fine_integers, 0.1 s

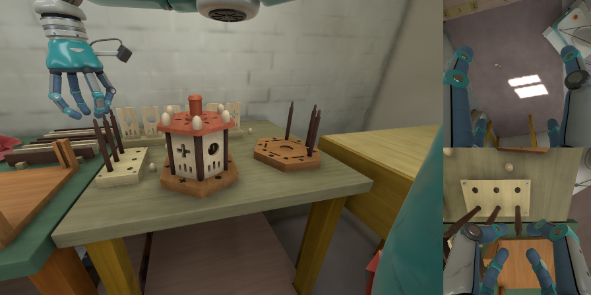R 591 -143 174, -1 0 -100, -21 98 0, 37, tips 0 -25 123, 25 0 123, 0 26 123, -25 0 123. L 421 419 339, 0 1 -100, 0 -100 -1, 126, tips 0 73 123, 73 0 123, 0 -73 123, -73 0 123. Base. Head -45 24. Camera 142 -75 254, 64 -65 -42, -71 -70 -1
59097,-14291,17360,3321,-31141,-4,3741,0,-2485,12296,2498,0,12303,0,2595,12273,-2476,0,12275,42097,41929,33906,-31360,-2,-15,12610,0,7272,12312,7280,0,12308,0,-7279,12309,-7279,0,12309,0,0,0,-7935,4218

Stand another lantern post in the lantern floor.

59036,-14303,16090,3311,-31143,-12,2917,0,-1985,12296,1998,0,12303,0,2195,12273,-2076,0,12275,42091,41921,33893,-31352,-2,-25,12610,0,7273,12311,7281,0,12308,0,-7279,12308,-7280,0,12308,1,-1,-2,-7922,4215
